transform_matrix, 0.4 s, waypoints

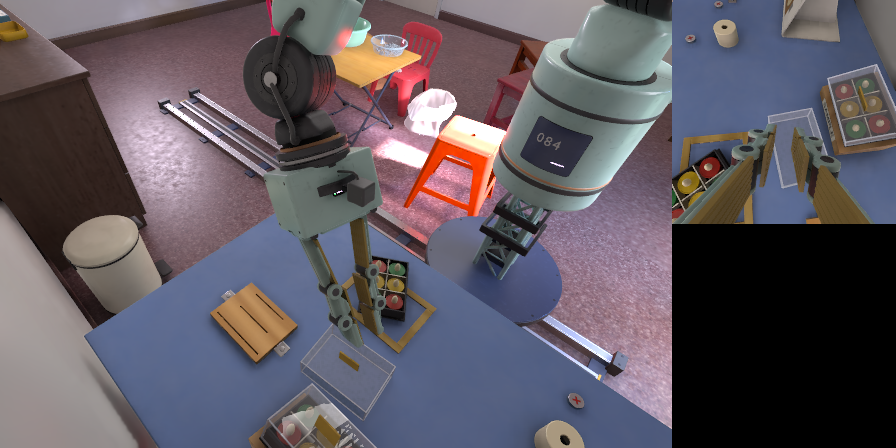R 828 -31 109, 13 53 -84, 97 -24 0, 24. Camera 1066 104 588, -54 -44 -72, -68 73 6
matrix: 0.200 0.972 0.125 0.828 0.816 -0.236 0.527 -0.031 0.542 -0.003 -0.840 0.109; gripper: 0.024

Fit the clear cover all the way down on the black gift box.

matrix: -0.076 0.996 -0.048 0.859 0.835 0.090 0.543 -0.023 0.545 0.001 -0.838 0.102
